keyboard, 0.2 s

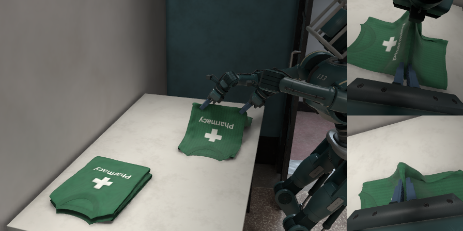R 145 714 1689, -62 76 18, 28 0 96, 8. L 337 714 1634, -62 76 19, 29 -1 96, 9. Base. Camera 1658, 0 41 91, 100 1 0

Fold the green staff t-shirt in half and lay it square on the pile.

R> r9 x2 L> r9 s1 x1
